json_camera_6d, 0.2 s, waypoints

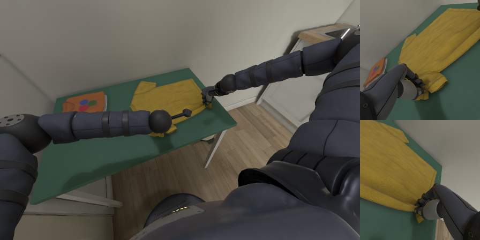R 146 -92 712, 1 63 78, -40 -71 58, 0, tips 15 39 125, 20 52 126, 4 50 126, -13 47 121, -28 49 109. L -88 44 596, 0 61 79, 40 73 -56, 0, tips 14 -39 125, 20 -52 126, 5 -51 126, -12 -48 122, -27 -49 110. Base. Head -23 52. Camera 529, 0 -61 -79
{"right": {"position": [0.146, -0.092, 0.712], "rotation": [-0.918, 0.312, -0.244, -0.396, -0.712, 0.580], "gripper": 0.000, "thumb": [0.015, 0.039, 0.125], "index": [0.020, 0.052, 0.126], "middle": [0.004, 0.050, 0.126], "ring": [-0.013, 0.047, 0.121], "little": [-0.028, 0.049, 0.109]}, "left": {"position": [-0.088, 0.044, 0.596], "rotation": [0.918, -0.313, 0.242, 0.396, 0.726, -0.563], "gripper": 0.000, "thumb": [0.014, -0.039, 0.125], "index": [0.020, -0.052, 0.126], "middle": [0.005, -0.051, 0.126], "ring": [-0.012, -0.048, 0.122], "little": [-0.027, -0.049, 0.110]}, "base": [0.000, 0.000, 0.000], "head": [-0.407, 0.911]}

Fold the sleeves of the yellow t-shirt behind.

{"right": {"position": [0.145, -0.098, 0.706], "rotation": [-0.918, 0.310, -0.246, -0.396, -0.694, 0.601], "gripper": 0.000, "thumb": [0.020, 0.074, 0.108], "index": [0.019, 0.032, 0.117], "middle": [0.005, 0.040, 0.120], "ring": [-0.013, 0.047, 0.121], "little": [-0.028, 0.050, 0.109]}, "left": {"position": [-0.090, 0.029, 0.586], "rotation": [0.918, -0.313, 0.242, 0.396, 0.726, -0.563], "gripper": 0.000, "thumb": [0.019, -0.074, 0.108], "index": [0.019, -0.032, 0.117], "middle": [0.005, -0.041, 0.121], "ring": [-0.012, -0.047, 0.122], "little": [-0.027, -0.048, 0.110]}, "base": [0.000, 0.000, 0.000], "head": [-0.407, 0.911]}
